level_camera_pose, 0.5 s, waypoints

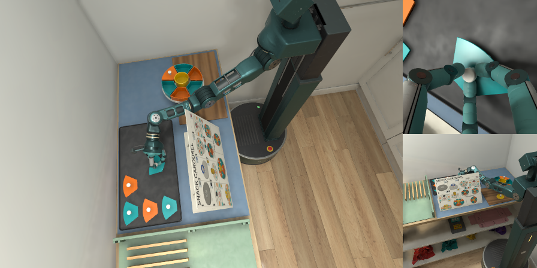R -297 1075 271, -8 87 -48, 9 49 87, 16, tips 0 -17 152, 14 8 153, -14 8 152. Base. Camera 1117, -6 93 37, 100 6 0
R426769318492587452509549587016t500500500i500500500m500500500 B500500500

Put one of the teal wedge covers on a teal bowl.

R426742318492587452509549587001t500507497i492494496m508495496
